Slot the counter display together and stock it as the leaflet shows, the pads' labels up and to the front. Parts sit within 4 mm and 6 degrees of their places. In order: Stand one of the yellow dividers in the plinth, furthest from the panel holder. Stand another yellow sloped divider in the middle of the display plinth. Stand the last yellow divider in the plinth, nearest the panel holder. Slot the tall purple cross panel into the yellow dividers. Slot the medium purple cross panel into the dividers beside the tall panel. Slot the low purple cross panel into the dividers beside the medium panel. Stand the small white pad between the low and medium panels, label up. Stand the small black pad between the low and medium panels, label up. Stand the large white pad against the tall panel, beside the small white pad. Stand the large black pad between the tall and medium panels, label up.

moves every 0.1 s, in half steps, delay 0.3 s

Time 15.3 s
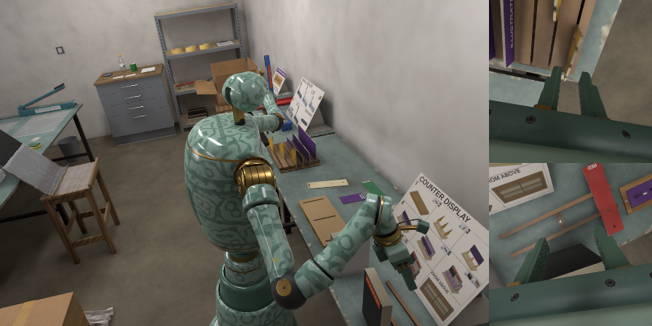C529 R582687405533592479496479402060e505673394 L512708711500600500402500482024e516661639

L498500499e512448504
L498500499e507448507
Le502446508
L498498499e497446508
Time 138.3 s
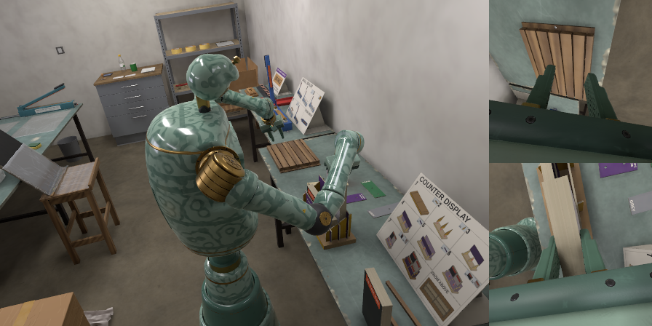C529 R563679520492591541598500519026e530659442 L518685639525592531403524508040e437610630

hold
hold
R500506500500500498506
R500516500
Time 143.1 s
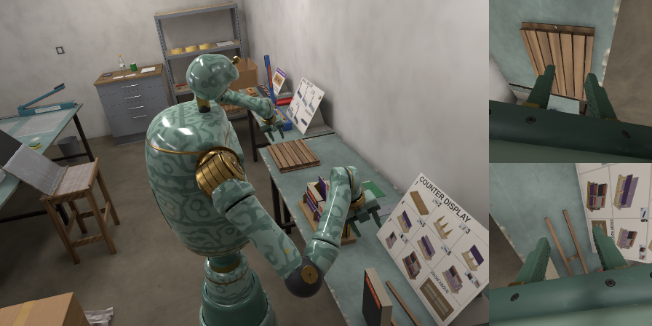C529 R572683448537593507592462509056e512658388 L518685639525592531403524508040e437610630

R485510382528498530500e448452446
R485510390532498532500e464460462
R485508400534496530500e482470478
R486506422528496526500e496480490
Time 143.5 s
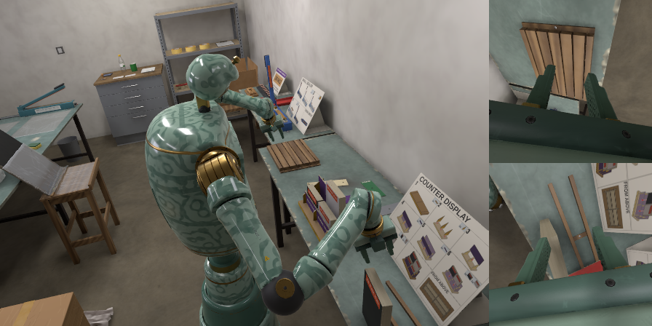C529 R570686419521596519597478505056e497646370 L518685639525592531403524508040e437610630

R488504448518498518500
R492502474510498510500
R496500490
hold
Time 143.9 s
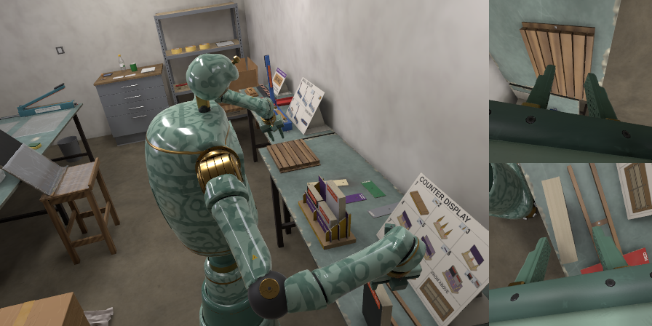C529 R567688400501592540600497504056e495641367 L518685639525592531403524508040e437610630

hold
R500502502
R498508506
R494518514498500502500
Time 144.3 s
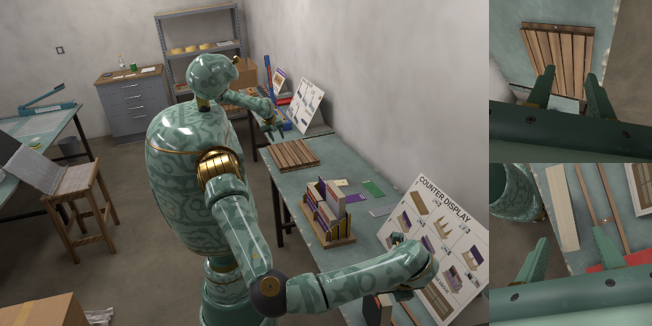C529 R566688397498590543600500505056e495641367 L518685639525592531403524508040e437610630

R492536526
R492550536498502502500
R494550538
R496542534
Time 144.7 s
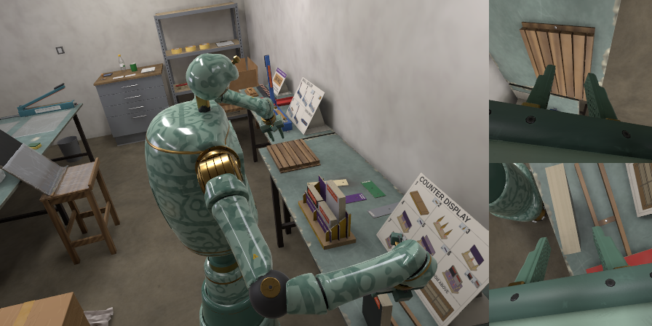C529 R565690399498591542600500505056e495642367 L518685639525592531403524508040e437610630

R498532524
R500520514500500500479
R500510506
R500502502
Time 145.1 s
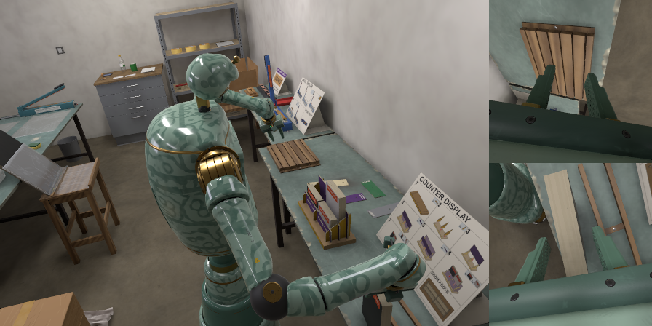C529 R564699406497591541600501504056e494648370 L518685639525592531403524508040e437610630

hold
R500498500500500500465
hold
hold
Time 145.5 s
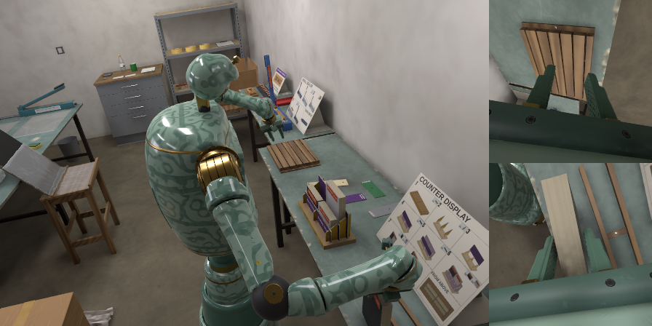C529 R564702408497591541600501504035e495650372 L518685639525592531403524508040e437610630

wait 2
R498486500
R498468504498500498500
R500442524494500492500e500480488
R502422548490500486500e506478488
